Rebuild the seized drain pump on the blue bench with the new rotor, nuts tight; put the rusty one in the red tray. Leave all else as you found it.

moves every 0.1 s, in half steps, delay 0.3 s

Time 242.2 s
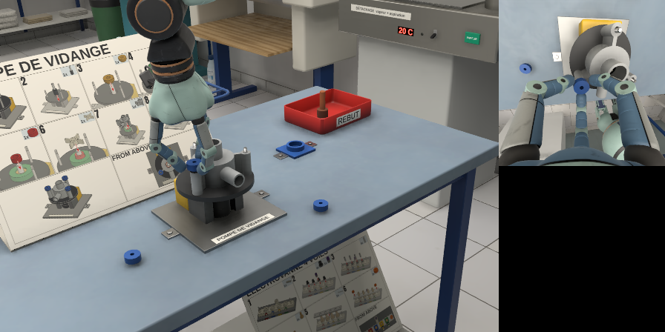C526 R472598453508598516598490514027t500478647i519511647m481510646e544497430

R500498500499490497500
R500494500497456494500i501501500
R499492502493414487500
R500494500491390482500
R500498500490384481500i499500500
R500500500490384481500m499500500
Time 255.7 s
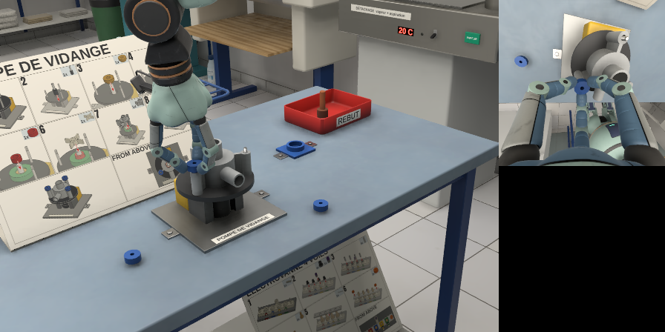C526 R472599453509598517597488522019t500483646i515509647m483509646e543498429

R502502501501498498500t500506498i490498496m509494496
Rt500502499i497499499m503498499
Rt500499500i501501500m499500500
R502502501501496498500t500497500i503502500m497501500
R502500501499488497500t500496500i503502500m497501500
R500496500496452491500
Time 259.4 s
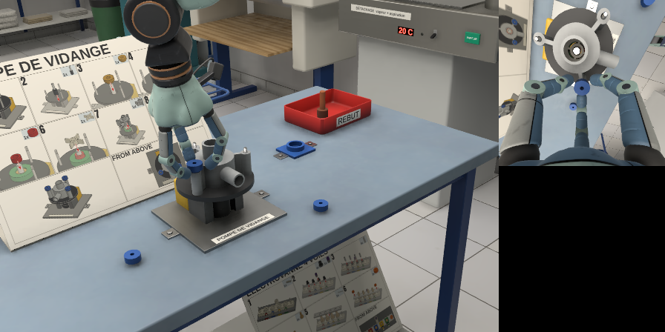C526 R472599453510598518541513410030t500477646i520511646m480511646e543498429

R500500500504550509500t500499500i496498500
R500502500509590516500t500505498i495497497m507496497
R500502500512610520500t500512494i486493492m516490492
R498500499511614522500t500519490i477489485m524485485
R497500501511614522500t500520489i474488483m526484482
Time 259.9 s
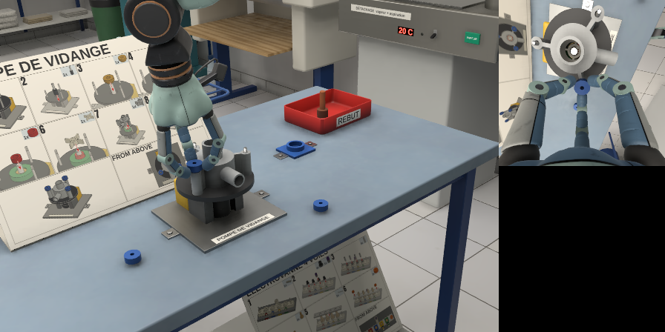C526 R472599453509598518525515404023t500481647i516509647m482511647e543498429

R499498502509612521500i474490484m525484483
R499498502511614522500m524483483
R497498501511614522500i473492485
R497498501511612522500i473493485m523481483
R499498502511612522500
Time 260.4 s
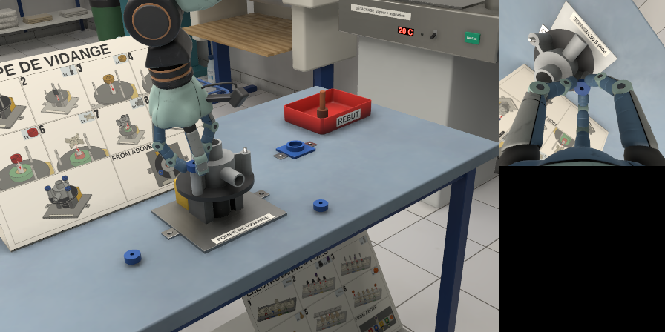C526 R472599453510598518428520433018t500484645i516504645m486511646e543498429

R498498504511612522500
R498498504511612522500i473494485m523481481
R498500504512614520500
R500500504511616522500
R501500507500614522500t500517491i473495486m524480481
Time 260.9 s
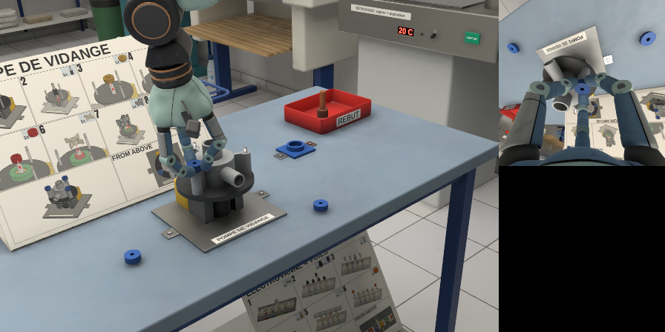C526 R472599453510598518406504533017t500484645i516504645m486511647e543498429

R503500508489610526500
R503500508487586520500
R503500508492558511500
R502500505497546505500i472495484
R502500505501544503500
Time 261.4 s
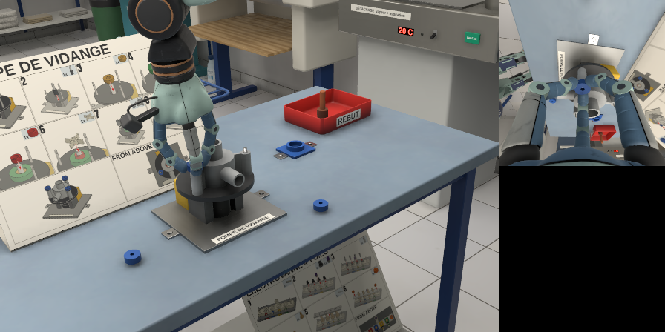C526 R472599453506599510483492598017t500485645i516505645m485511647e544497431

R502500505501542503500
R502500505501544503500
R502500505502544501500i471497484m522478481
R502500505502544501500
R503500504502542501500t501517491i470499484m521477481
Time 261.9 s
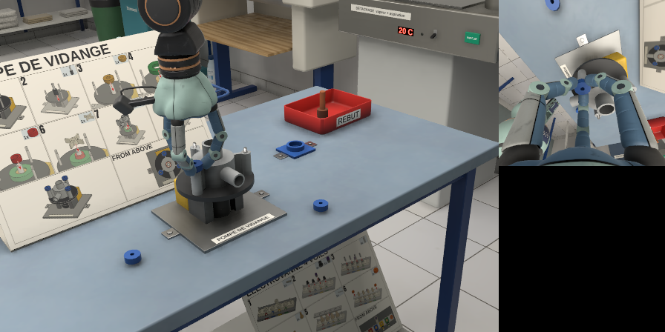C526 R472599453502600504529495596017t500485645i516504645m486512646e546496433

R503500504502544501500
R503500504502544501500t501517491i469501484m520476481
R503500504502544501500
R503500504504546500500t501517491i468502484m519474481
R503500504509546500500
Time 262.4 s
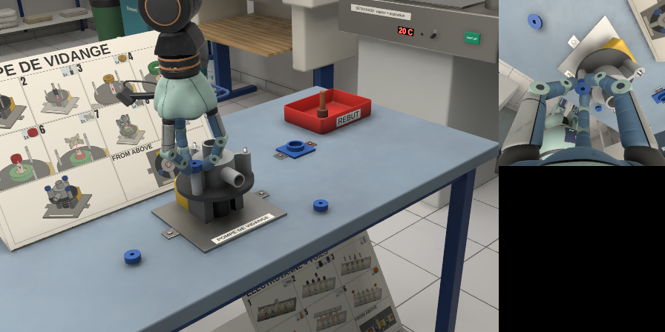C526 R472599453502600504564495577017t500485645i517503645m487513646e546496433

R504500502512544499500t501517491i468504484m518472481
R504498502514544499500
R502498501515544497500t501517491i467506484m517470481
R502498501515542497500t501517491
R504498502510528498500t502517491m516468480
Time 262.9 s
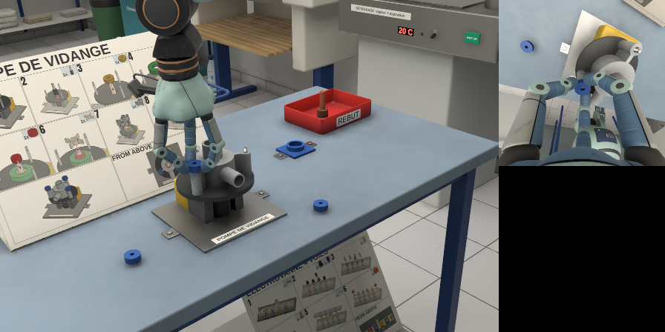C526 R472600453504600508589493546018t500484645i517502645m488514646e545496432

Rt502517491i467506483m516467480
R504498500503504499500t502517491
Rt502518491i469507484
Rt502518491i471508485
R501500498500500500500t502518491
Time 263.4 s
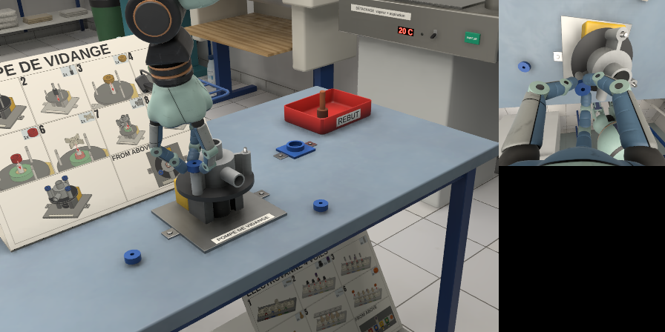C526 R472600454508598516597489520018t500484645i515501645m488515646e543498430

Rt502518491
Rt502517491
Rt502517491
R500500500500500500500t502517491
Rt502517491m517466480
Rt502517491
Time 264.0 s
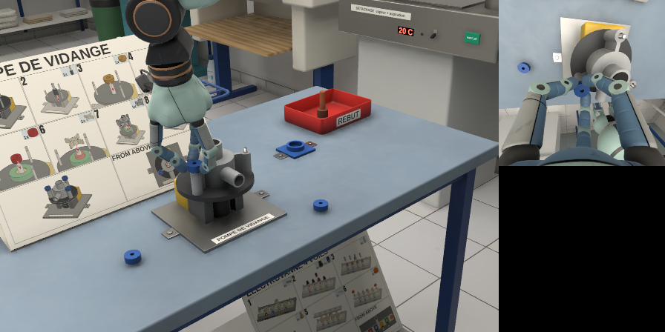C526 R471600454508598516597489520017t500485645i514500645m486515646e543498430

Rt502517491
R500500500500500500500t502517491
Rt502517491
Rt502517491i473508486
Rt502517491
Rt502517491
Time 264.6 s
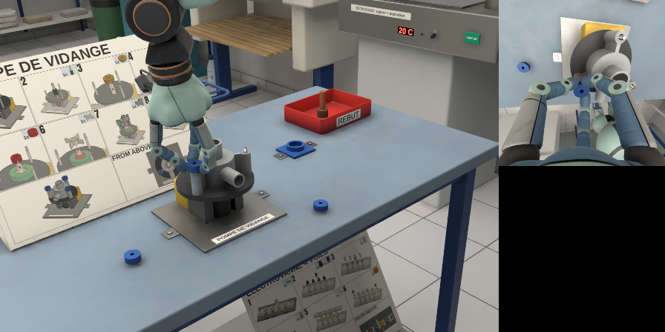C526 R471600454508599515597489521016t500485645i512500644m485515646e543498430

Rt501509496i484502493m514481490
Rt500501500i498500500m501498500
Rt500498500i502501500m498501500
Rt500496500i503503500m496501500
Rt500494500i507507500m494500500
Rt500493501i508509501m494499500
Ri506510501m494497500
Ri502506501m499496500
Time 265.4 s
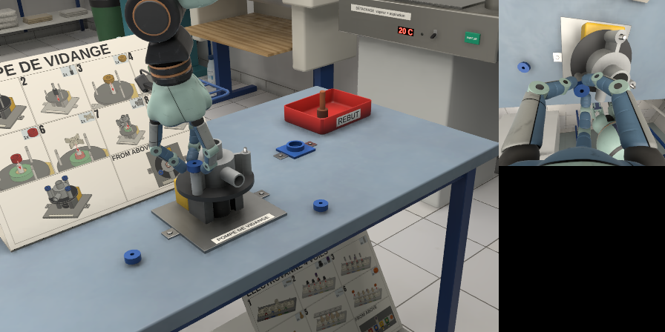C526 R471600454508598515597489521022t500483645i515500645m484518646e543498430

Ri501505501
Ri501506501
Ri501506502m501499500
Ri501507502
Ri501507502
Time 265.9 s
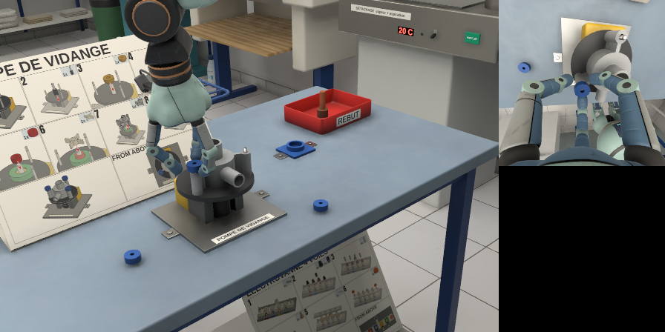C526 R471600454508598516597489521032t500476646i521508645m478514646e543498430

R504492500500502500500t500499500i501508501m499499500
R506474497503504499500i501509501
R505460494501494498500
R499454493496472498500i501501500
R484458487492448494500i500496499
R466468475489426490500
R449484460488412489500
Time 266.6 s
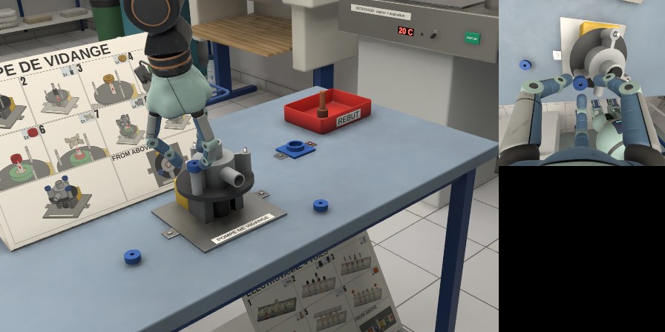C526 R472595453508598517597488522036t500475646i522517647m478512647e545496429

R437494449487406491500i500498500
R434508445488404493500
R436528446488402493500
R445552455489404494500
R458574469490404497500
